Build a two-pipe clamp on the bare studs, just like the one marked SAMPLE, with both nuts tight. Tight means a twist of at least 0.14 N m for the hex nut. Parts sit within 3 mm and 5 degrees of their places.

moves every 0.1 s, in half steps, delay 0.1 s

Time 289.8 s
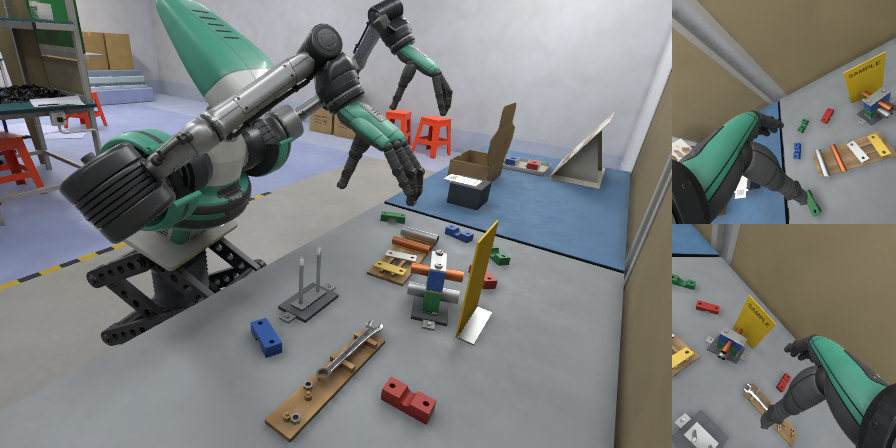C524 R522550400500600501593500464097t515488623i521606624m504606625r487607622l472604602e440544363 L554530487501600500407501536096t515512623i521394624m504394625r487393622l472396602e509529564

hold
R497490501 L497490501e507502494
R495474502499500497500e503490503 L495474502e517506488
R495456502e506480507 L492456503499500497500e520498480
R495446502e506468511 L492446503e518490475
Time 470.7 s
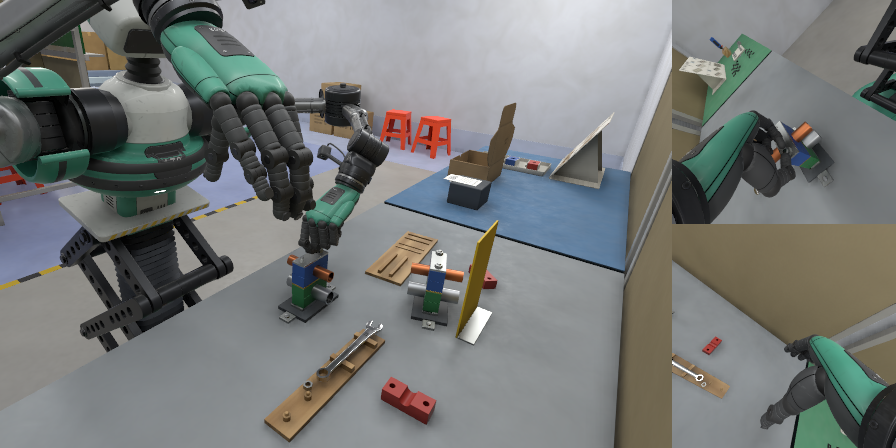C524 R485529338500600500581500441097t515488623i521606624m504606625r487607622l472604602e392525352 L501592419502600499577500564003t519466606i518442609m507455563r489457556l478458551e511536515

L496502505502610501500
L498502504502608501500e482494400
L498502504502608501500
L498502505503608499500e474488416
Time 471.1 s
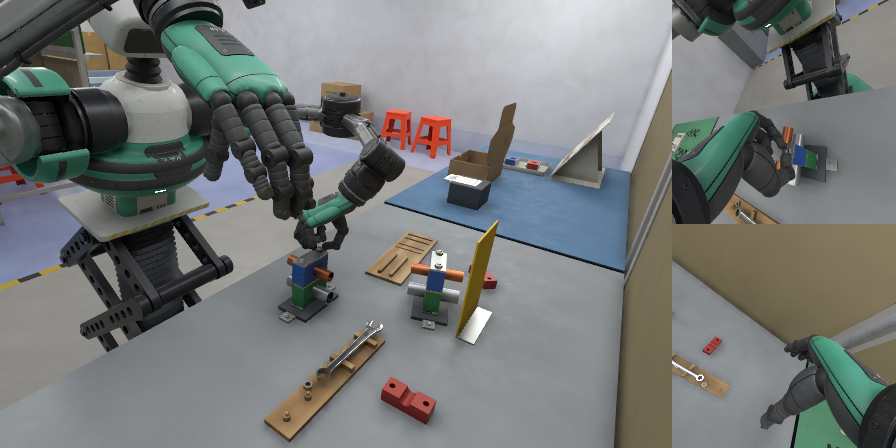C524 R485529338500600500581500441097t515488623i521606624m504606625r487607622l472604602e392524352 L500592419500600497597499478003t518466606i518442609m507455563r489457556l478458551e508538490

L500504504503600497500e474480431
L501502503503584497500e477472450
L503500503503554499500
L503500503503524499500
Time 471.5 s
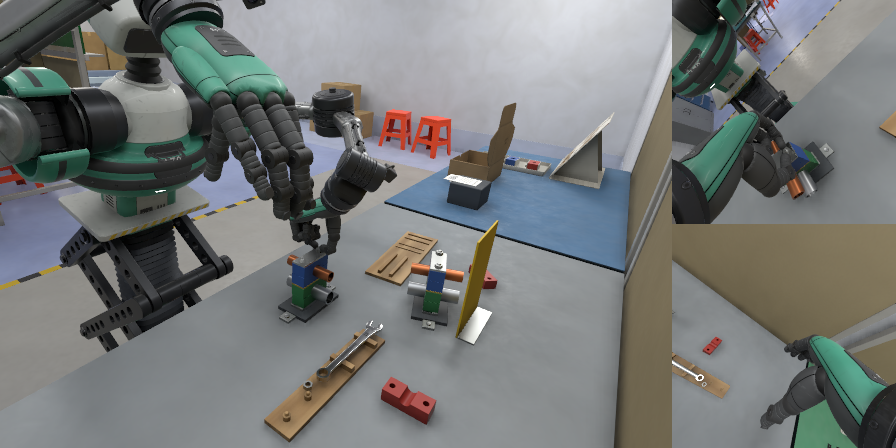C524 R485529338500600500581500441097t515488623i521606624m504606625r487607622l472604602e392525352 L499592420500600498562499422002t518466606i518443608m507455563r489457556l478458551e504534479

hold
L502502501
hold
Lt500496498i501505498
Lt500501500i500500501
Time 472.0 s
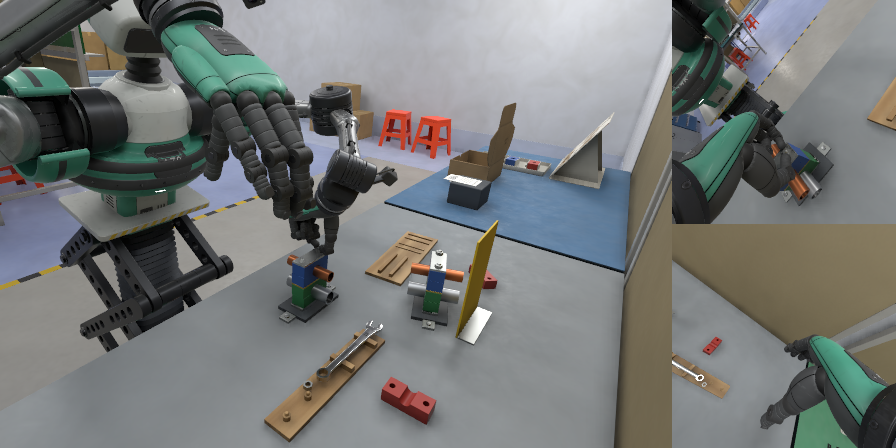C524 R485529338500600500581500441097t515488623i521606624m504606625r487607622l472604602e392525352 L499592420500600499557499418003t518466606i518443608m507455563r489457556l478458551e504533479

Li500499500
Lt500502500i500498500
Lt500503500i500497500
Lt500504500i499496500
Lt500505501i499492500m500501504r500501504l500500502
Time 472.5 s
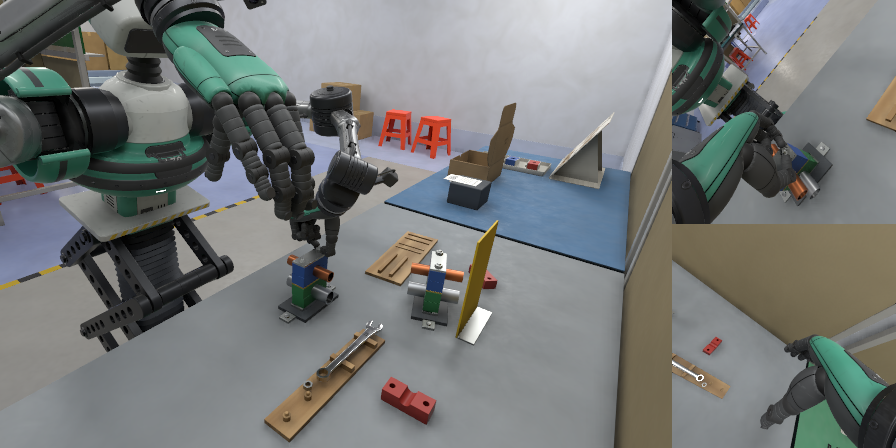C524 R485529338500600500581500441097t515488623i521606624m504606625r487607622l472604602e392525352 L500593420500600499557499418008t518470606i518439608m507455563r489457556l478458551e504534479

Lt499503500i499494500m500500506l501502505
Lt499501500m500500506l500501503
L500498500m499500506r501503504l501502505
Lm499501505r501502504
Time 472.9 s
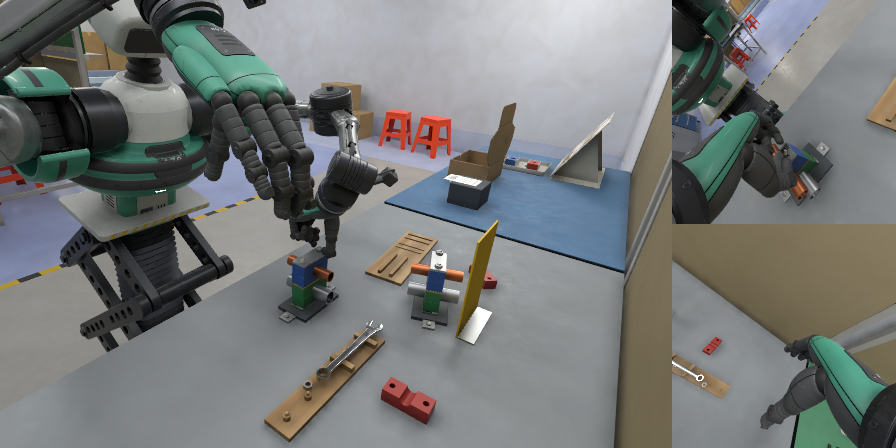C524 R485529338500600500581500441097t515488623i521606624m504606625r487607622l472604602e392525352 L499592420500600499557499418013t517473607i517433608m506455570r490459561l478460556e504534479

hold
L499478497r500500502l500500502e496476500
L498446495m500500501e492454494
L498442484500478500500r500499501e491464496
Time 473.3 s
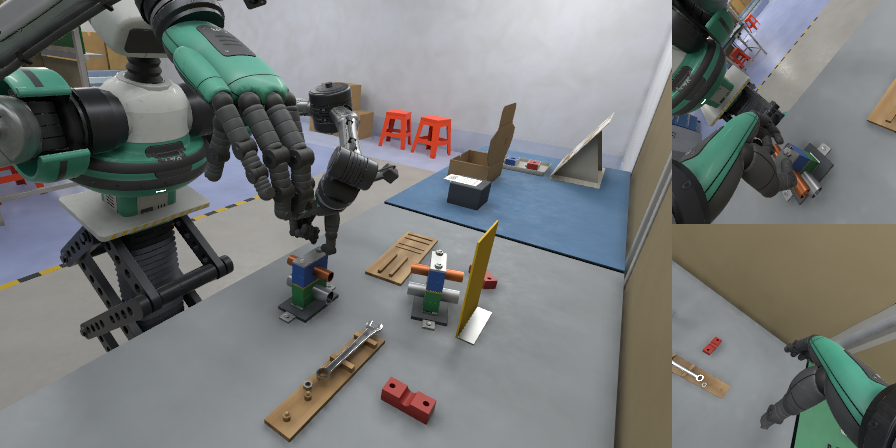C524 R485529338500600500581500441097t515488623i521606624m504606625r487607622l472604602e392525352 L499587419500600499558499418013t517473607i517433608m506456573r490461565l479461559e503528478

L499468473500444500500r500499501e497492497
L499492462500422500500e502508501
L499512458499412502500
L499518453499408502500
